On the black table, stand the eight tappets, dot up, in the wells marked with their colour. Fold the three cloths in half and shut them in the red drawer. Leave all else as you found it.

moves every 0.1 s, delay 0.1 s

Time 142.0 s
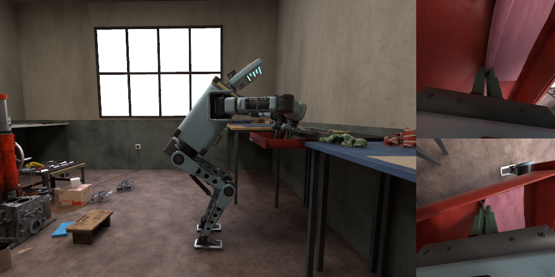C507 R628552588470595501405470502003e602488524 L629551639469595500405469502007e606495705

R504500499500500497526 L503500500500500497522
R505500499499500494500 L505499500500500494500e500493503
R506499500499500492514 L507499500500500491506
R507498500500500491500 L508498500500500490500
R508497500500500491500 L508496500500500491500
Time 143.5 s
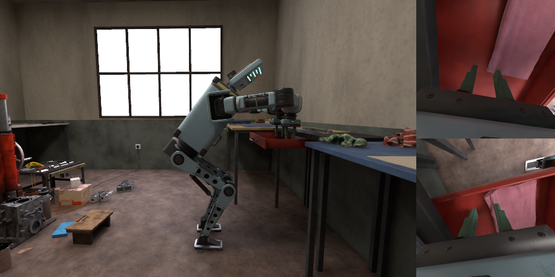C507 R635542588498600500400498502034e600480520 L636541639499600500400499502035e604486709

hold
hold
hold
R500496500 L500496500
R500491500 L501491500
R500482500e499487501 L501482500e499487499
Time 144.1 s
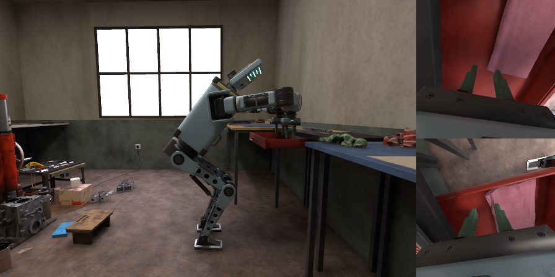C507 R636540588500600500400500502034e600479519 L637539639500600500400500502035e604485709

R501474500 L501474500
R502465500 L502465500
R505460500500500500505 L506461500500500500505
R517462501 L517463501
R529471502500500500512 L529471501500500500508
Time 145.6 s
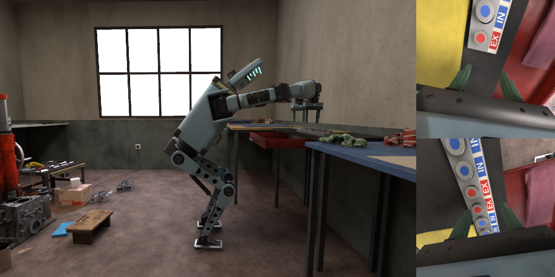C507 R672516589499600500400499502058e606471551 L673515641499600500400499502059e608473680

hold
hold
B503501500
B512506500
B525513500
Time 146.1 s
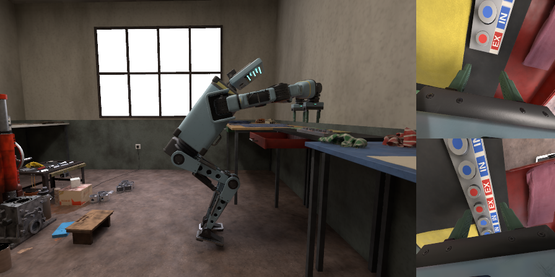C507 R673515590500600500400500502058e606471551 L674514641500600500400500502059e608473680

B537519499
B545524499
B551527499
B553528500
B552527500
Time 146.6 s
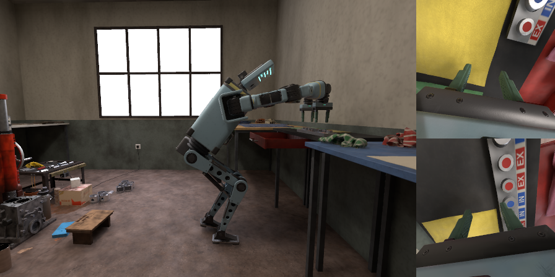C507 R695515601500600500400500502058e626471561 L697515652500600500400500502059e629473690

L500500500 B547525499
B540521499
B529515500
B517509500
hold
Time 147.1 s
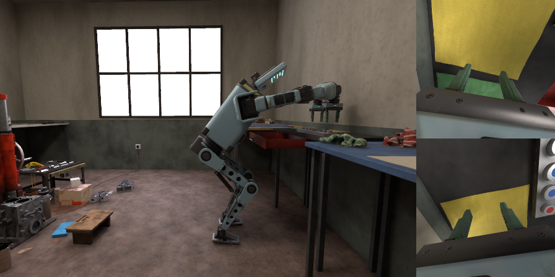C507 R718516612499600500400499502058e650471573 L719515664500600500400500502059e653473702

hold
hold
hold
hold
hold
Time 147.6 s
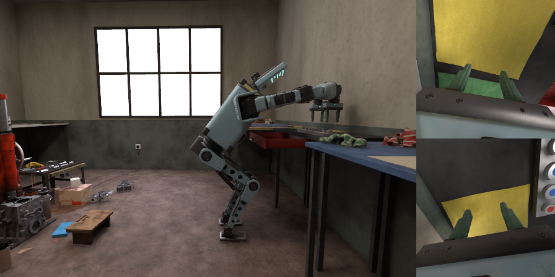C507 R718516612500600500400500502058e651471574 L719515663500600500400500502059e654473703

hold
R500504501 L500504501
R499510502500501500500 L500510502500501500500
R499519502 L501518503
R498525503500502500500 L501524504500501501500
R498526503 L501525504500502501500
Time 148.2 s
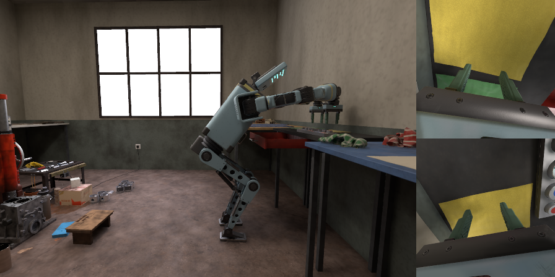C507 R717520613500600500400500503058e652473573 L719519664500600500400500503059e654475704

R499522502500501500500 L500522502
R500518501 L500518501
R499515501 L500515501
R500511500 L500510501
R500507500 L500507500
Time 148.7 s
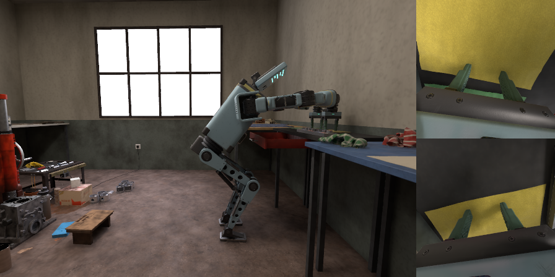C507 R717531614500600500400500505058e652478571 L719530665499600500400499505059e655482707

R500505500 L500505500
R500504500 L500504500
R500504500 L500504500
hold
hold
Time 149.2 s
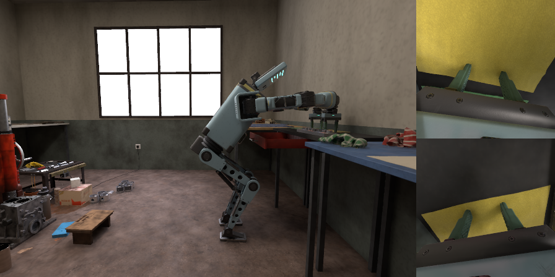C507 R717533614500600500400500505058e653479570 L719532665500600500400500505059e655483707

R500504500500500500496 L500504500500500501496
hold
R500504500500500501496
hold
R501504500500500500495 L500504499500500501495
hold
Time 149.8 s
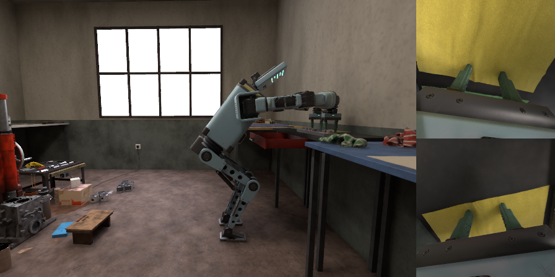C507 R717533614500600500400500505055e653479571 L719532665500600500400500505055e655483707

R500504500
hold
R500504500500500501496 L499504500500500501496
hold
hold
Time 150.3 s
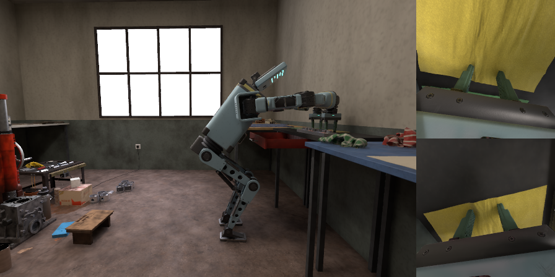C507 R717533614500600500400500505047e653479571 L719532665500600500400500505047e655483707

R500504500500500500500
R500504500500500500495 L500504500500500501495
hold
hold
hold
R501504500500500501496 L499504500500500501496
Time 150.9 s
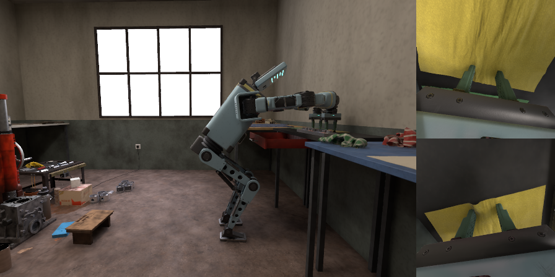C507 R717533614500600500400500505042e652479570 L720532665500600500400500505043e655483707

hold
R500504500500500500500
hold
hold
R500504500500500501496 L500504500500500501495
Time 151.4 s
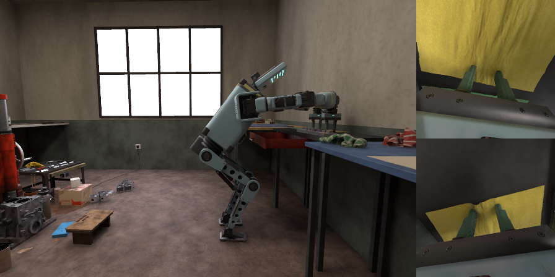C507 R717533614500600500400500505038e653479570 L719532665500600501400500505039e655483707

hold
hold
hold
hold
hold
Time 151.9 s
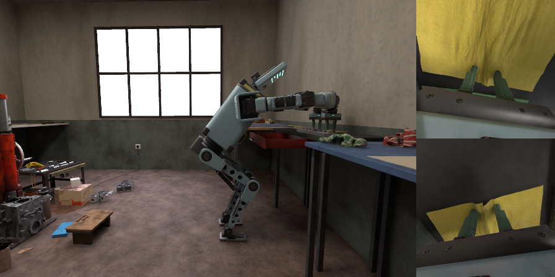C507 R717533614500600500400500505035e653479571 L719532665500600501400500505034e655483707

hold
hold
R500504500500500500495 L500505500499500500496
hold
hold
hold
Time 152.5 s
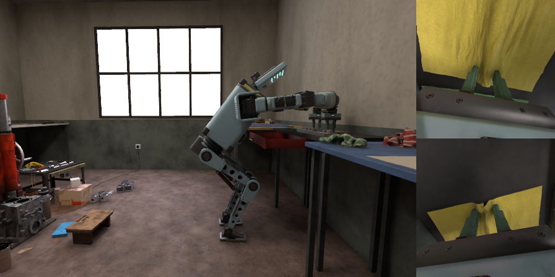C507 R717533614501600500400501505030e652479570 L719532665500600500400500505031e655483708

R501504500500500501496 L500505500500500501495
hold
hold
R501504500500500500496 L500505500500500500497
L500505500500500500497
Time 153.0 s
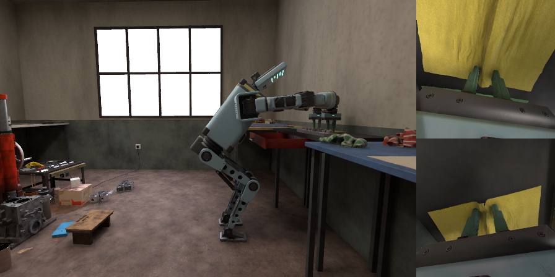C507 R717533614500600500400500505023e653479571 L719532665500600500400500505024e655483707

R500504500500500500496 L500505500500500501495
hold
hold
hold
R500504500500500501495 L500505500500500500495
hold
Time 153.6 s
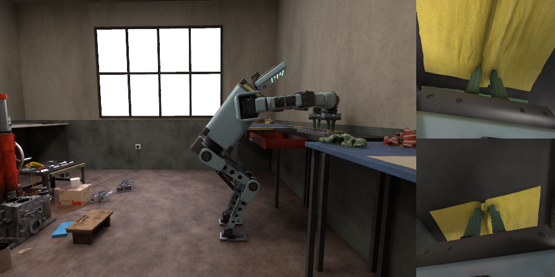C507 R717533614501600500400501505019e653479570 L719532665500600500400500505020e655483707

hold
R501504500500500500497 L501505500500500501497
hold
hold
R500504500500500501494 L500505500500500500494
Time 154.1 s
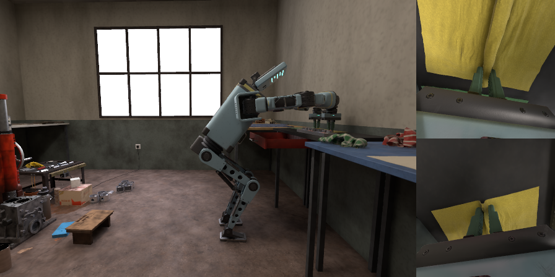C507 R717533614501600500400501505013e653479571 L719532665500600500400500505013e655483707

R500504500500500501494 L500505500500500500494
L501505500500500501495
L501505500500500501495
hold
hold
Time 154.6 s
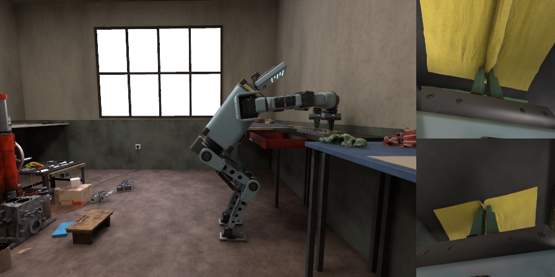C507 R717533614500600500400500505005e653479571 L719532665500600500400500505007e655483707

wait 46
R500502500 L500503500
R500500500 L500501500
R500496499 L500497500
R500491499500500500495 L500492500
R500489499 L500488500
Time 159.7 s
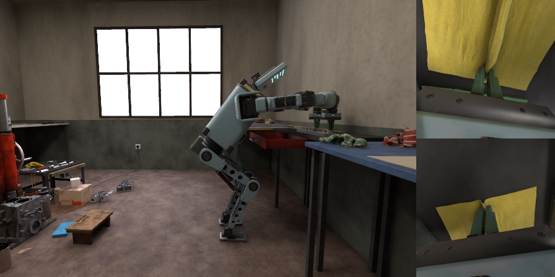C507 R717532614500600500400500505004e653479571 L719531665500600500400500505007e655483707

R500489500 L500488500
R500489501 L500489500e499489498
R500489500 L500489500e498490499
R499487500500499500500 L499486500
R498485500 L497485500
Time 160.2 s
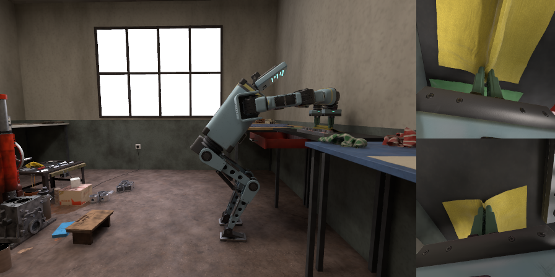C507 R717526614500600500400500505003e652476571 L719524665500600500400500505007e655478706

R497483500 L496483501500499500500
R497483500500499500500 L496483501
R497483500 L496483500
R497482500 L495482500500499500500
R497482500500499500500 L495482500
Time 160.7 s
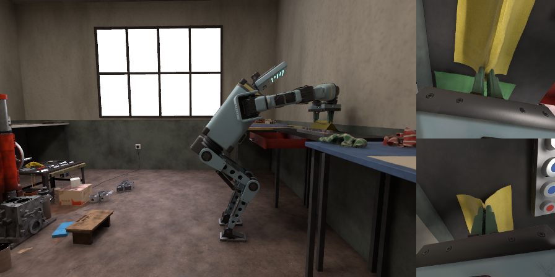C507 R715515614500600500400500503003e651470571 L717514665500600500400500503007e654473708

R497482500 L495482500
R496483500 L495483500
R495484500500499500500 L495483500500499500500
R494483500 L493483500
R492482500 L492482500
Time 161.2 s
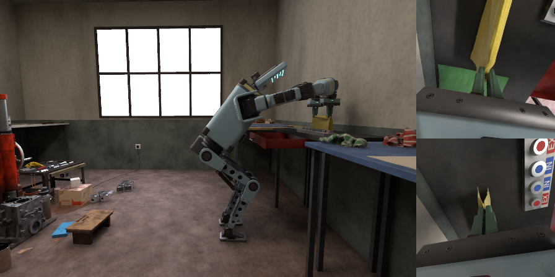C507 R713507614500600500400500502003e650466571 L714506665500600500400500502007e653470708

R491482500 L491482501
R490482500 L490483501e496489507
R490483500 L489483501e496489507
R490483500 L489483500e496491506
R491486500 L491485500e497491503
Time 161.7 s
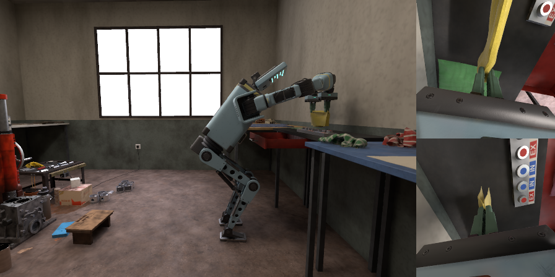C507 R707496614500600500400500502003e648461568 L708495665500600500400500502007e651463712

R492488500 L493488500
R494492500 L495493500
R497495500 L497495500
hold
L499499500
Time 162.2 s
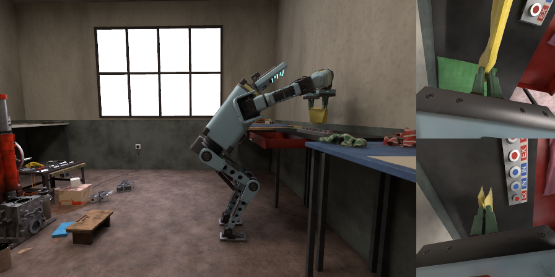C507 R705492614500600500400500502003e647458567 L706491665500600500400500502007e650461713

hold
L500500500
hold
hold
hold
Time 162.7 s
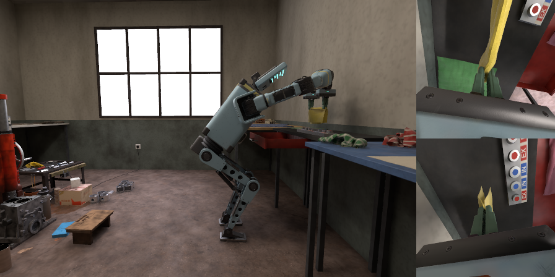C507 R705492614500600500400500502003e647458567 L706491665500600500400500502007e650461713

hold
hold
hold
hold
hold
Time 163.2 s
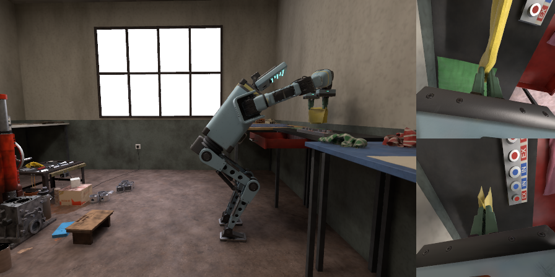C507 R705492614500600500400500502003e647458567 L706491665500600500400500502007e650461713

hold
hold
hold
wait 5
B499500500
B494504500
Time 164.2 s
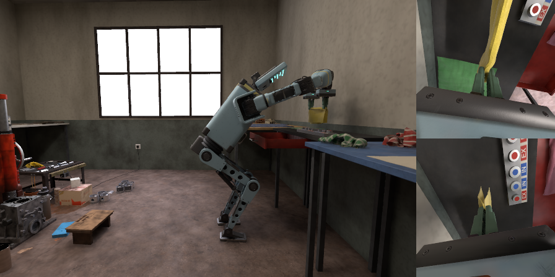C507 R705492614500600500400500502003e647458567 L706491665500600500400500502007e650461713

B485510500
B475517500
B466524500
B459529500
B454532501
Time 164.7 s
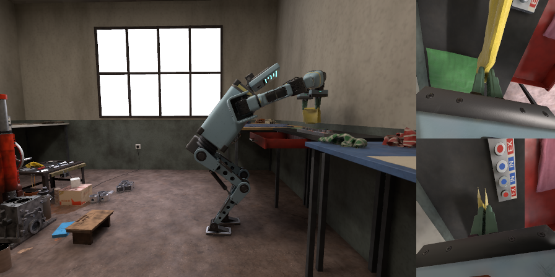C507 R693492622500600500400500502003e637458574 L694491674500600500400500502007e641461720

B452533501
B452533500
R500500500 B455531500
B460527500
B468522500
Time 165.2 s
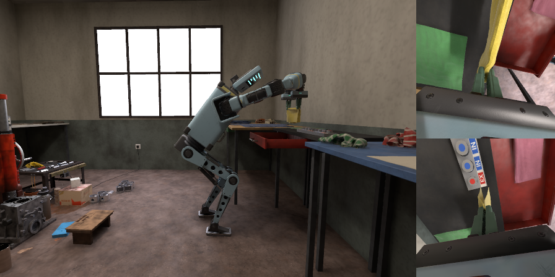C507 R668492641500600500400500502003e612458592 L668491692500600500400500502007e615461738

B478516500
B488509500
hold
hold
hold
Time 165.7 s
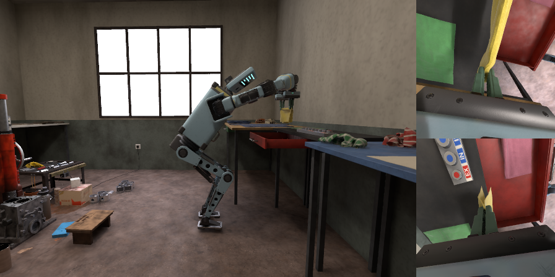C507 R659492647500600500400500502003e602458600 L660491698500600500400500502007e605461746

hold
hold
hold
hold
hold
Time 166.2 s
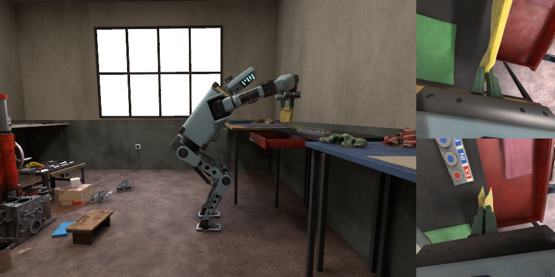C507 R660492646500600500400500502003e602458599 L661491698500600500400500502007e605461745

hold
hold
hold
hold
hold
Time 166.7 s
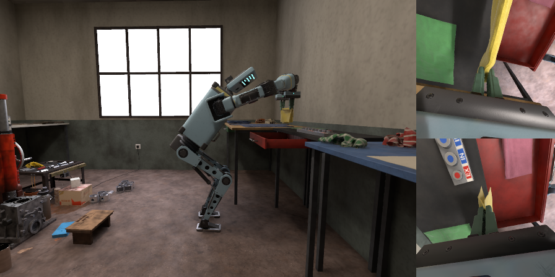C507 R660492647500600500400500502003e602458599 L660491698500600500400500502007e605461745

hold
hold
hold
hold
hold
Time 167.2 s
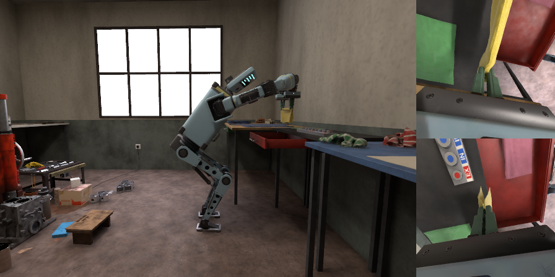C507 R660492647500600500400500502003e602458599 L660491698500600500400500502007e605461745

hold
hold
hold
hold
hold
hold
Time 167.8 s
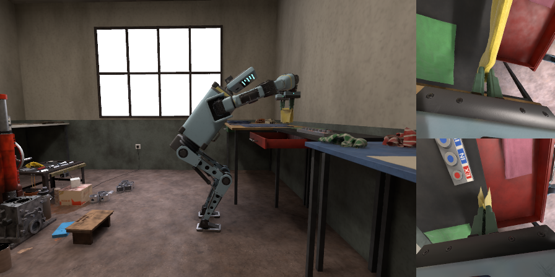C507 R660492647500600500400500502003e602458599 L660491698500600500400500502007e605461745

hold
R498500500 L498500500
R496501499 L496501500
R493502499 L493502499
R490503499 L490503498
R486504498 L486504498
R483505497 L482505498
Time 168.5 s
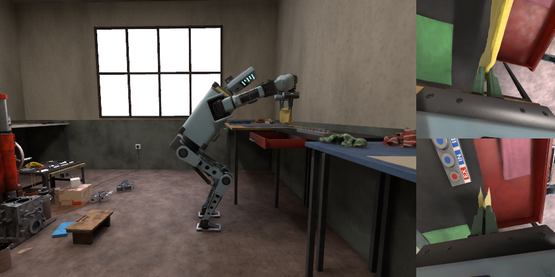C507 R656493646500600500400500502003e601459594 L657492697500600500400500502007e605462750

R479506497 L478506498
R475507497 L475507497
R472508498 L472508498e497503517
R471509498 L470509498e496501517
R470509499 L470509499
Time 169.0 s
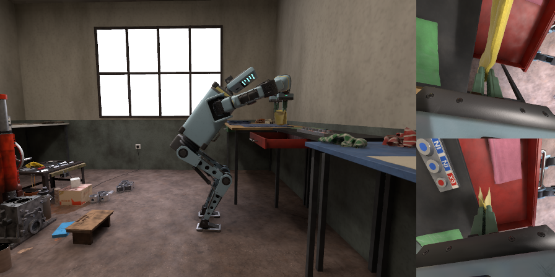C507 R644497645500600500400500502003e599460584 L645496696500600500400500502007e603464757

R469510500 L469510499
R470510500 L469510500
R470509500500500500500 L470509501
R470509501 L470509501
R470510501e494499490 L470510501e496500511
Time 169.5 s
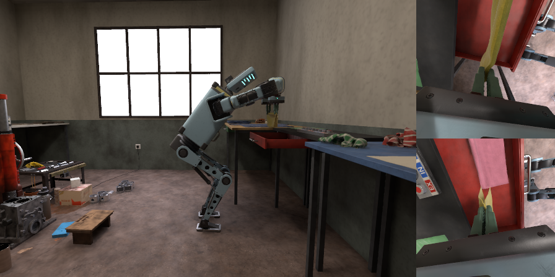C507 R628502644500600500400500502003e596462575 L629501696501600500400501502007e601466765

R471510501 L470510501
R471510501 L470509501
R473510501 L472509500
R475509500499500500500 L475509500
R480510500 L480510500
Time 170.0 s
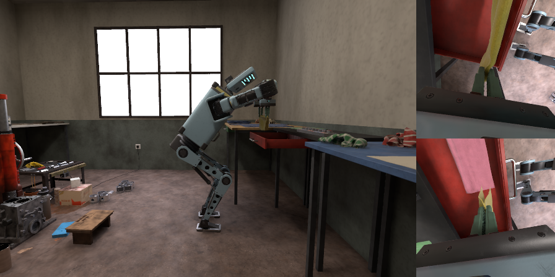C507 R612507645500600501400500502003e593462570 L612506696500600500400500502007e599467771

R485511501 L485511501
R489512500 L489512501
R491513500 L491513500
R493515500 L493514500e500504502
R495515500e500504498 L495515500e501502501
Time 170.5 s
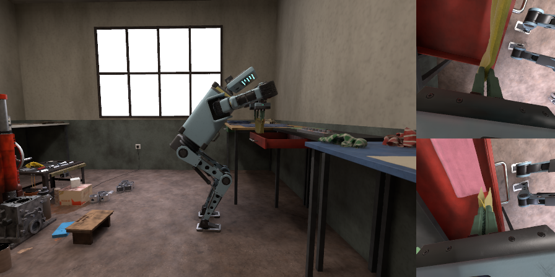C507 R603513645500600500400500502003e593464568 L604512696500600500400500502007e599470773

R496515500 L496515500e501506501
R497515501 L496515500e502507500
R499515500 L498515500
R501514500 L501514500500500501500
R504513500500500501500 L504513500500500502500
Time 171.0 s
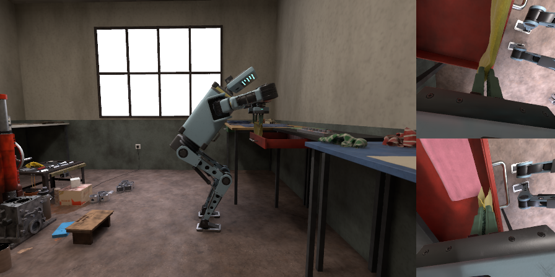C507 R601521645500600500400500502003e594468568 L602521696500600500400500502007e599473773

R507511500500500502500 L507511500500500502500
R509510500500500502500 L509510500500500502500
R509509499500500502500 L509509500500500502500
R510509499500500503500 L510508500500500503500
R511508500500500504500 L511508500500500503500
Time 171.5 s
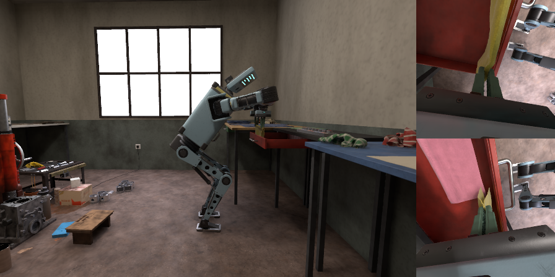C507 R605528645497600500400497502003e595472568 L606527696496600500400496502007e600477773

R511508500500500504500 L512509500501500503500
R511509499500500503500 L511509500501500503500
R512511499500500503500 L511510499500500503500
R512511500500500503500 L512512500500500503500
R512512500500500504500 L513513500500500504500
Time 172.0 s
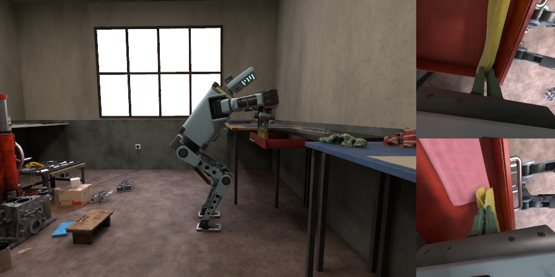C507 R611533645490599500401490502003e597476570 L612532696490599500401490502007e602481771

R512512499501500504500 L512512500500500504500
R512513499501500503500 L512512499500500503500
R512512500500500503500 L512513499500500503500
R512512500500500504500e504504507 L512512500500500503500
R511512500500500504500 L512511500500500503500e502504496
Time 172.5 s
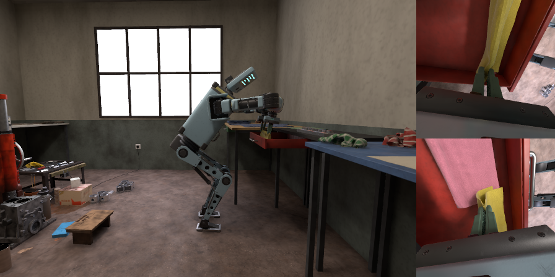C507 R618539645483599501401483502003e599481572 L618539696483598501402483502007e603486769

R510511500500500503500 L511511500500500503500e502504495
R510511499500500503500 L510511500500500504500e502505495
R511510499500500504500 L510511500500500504500
R510511500500500504500 L510511500500500503500
R510511500500500504500 L510511500500500503500
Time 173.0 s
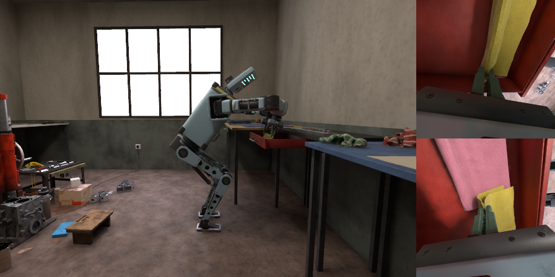C507 R624546645476597501403476502003e601484576 L624545696476597501403476502007e605489765

R510511500500500503500 L510511500500500503500
R509510500500500503500 L509510500500500503500
R507508499500500503500 L508509500500500503500
R505506499 L505506500
R503504500500500501500 L503503500
